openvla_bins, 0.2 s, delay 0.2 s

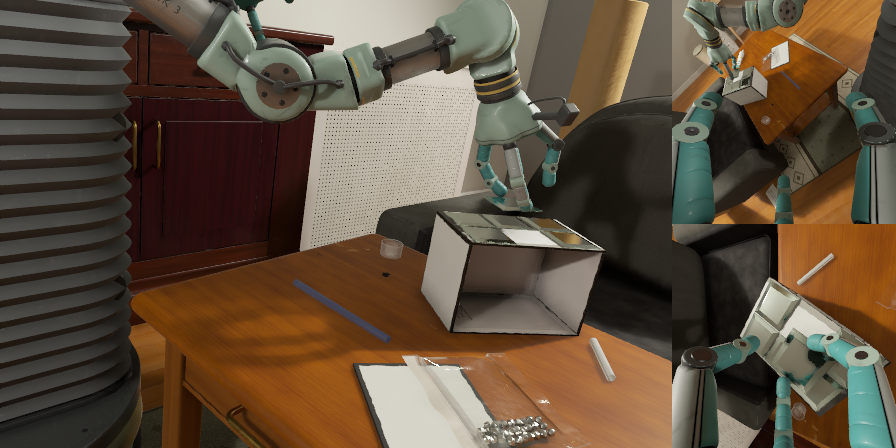R 277 -52 807, 36 84 41, -91 41 -5, 62, tips 0 -39 146, 34 18 146, -34 19 147. L -150 -377 1039, 32 85 -43, -87 9 -48, 142, tips 0 82 147, 71 -41 147, -71 -41 147. Camera 389, 13 -94 -33

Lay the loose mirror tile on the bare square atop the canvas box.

129 132 129 128 128 128 84 128 128 128 128 128 128 128 128 128 128 128 128 128 128 128 255 128 128 128 128 128 128 128 128 128
